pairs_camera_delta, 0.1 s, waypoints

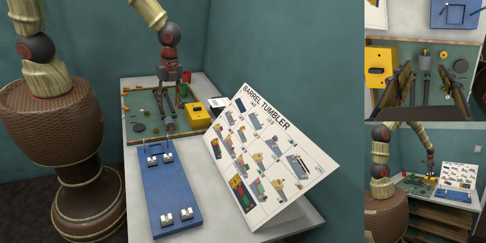R -55 -74 827, -4 79 61, -93 19 -31, 58. Base. Camera 604, 4 -78 -62

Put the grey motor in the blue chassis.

position x=+2 y=+16 z=+26 rotation rx=+0.7 ry=+3.3 rz=+2.2 | base forward=+0 left=+0 turn_left=+0.0
